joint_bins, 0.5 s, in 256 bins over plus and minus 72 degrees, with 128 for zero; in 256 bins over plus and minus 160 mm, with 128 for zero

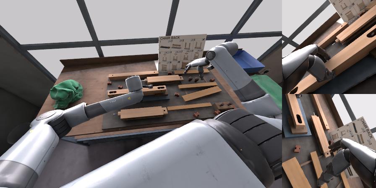R joints -23 60 30 113 68 -77 -19, 411 -561 172, -13 -19 -97, 95 26 -18, 96, tips 17 -13 122, 29 106 123, 6 107 125, -18 107 121. L joints 59 14 -80 92 23 -74 78, 508 -174 84, -1 -1 -100, -95 32 0, 32, tips 17 -21 124, 26 -69 125, 6 -69 125, -15 -70 121. Torso joints 687. Base. Head -24 55. Camera 117 -30 631, 52 -23 -82, -41 -91 0

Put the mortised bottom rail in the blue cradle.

128 128 128 128 128 128 128 255 128 128 128 128 128 128 128 128 128 128 128 128 128 128 128 127 128 129 128 45 128 127 128 128 128 128 128 128 128 128 128 128 128 128 128 128 128 128
